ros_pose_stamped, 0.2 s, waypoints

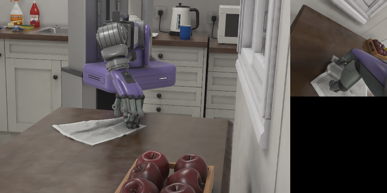R 584 -378 928, -19 -9 -98, 97 14 -21, 61, tips 15 9 122, 21 86 123, 4 86 123, -13 87 119, -27 88 105. Camera 1642 -1133 1299, -77 60 -23, 61 79 3
pose: {position: {x: 0.5844, y: -0.3777, z: 0.9281}, orientation: {x: -0.650, y: -0.752, z: 0.100, w: 0.044}}
gripper: {position: 0.0614}
thumb: {thumb_x: 0.0148, thumb_y: 0.0095, thumb_z: 0.1220}
index: {index_x: 0.0210, index_y: 0.0856, index_z: 0.1233}
middle: {middle_x: 0.0042, middle_y: 0.0861, middle_z: 0.1228}
ring: {ring_x: -0.0127, ring_y: 0.0868, ring_z: 0.1194}
little: {little_x: -0.0274, little_y: 0.0875, little_z: 0.1048}

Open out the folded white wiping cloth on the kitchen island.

pose: {position: {x: 0.5898, y: -0.3772, z: 0.9266}, orientation: {x: -0.650, y: -0.752, z: 0.097, w: 0.043}}
gripper: {position: 0.0618}
thumb: {thumb_x: 0.0145, thumb_y: 0.0088, thumb_z: 0.1220}
index: {index_x: 0.0210, index_y: 0.0863, index_z: 0.1232}
middle: {middle_x: 0.0037, middle_y: 0.0862, middle_z: 0.1228}
ring: {ring_x: -0.0127, ring_y: 0.0871, ring_z: 0.1194}
little: {little_x: -0.0273, little_y: 0.0879, little_z: 0.1052}
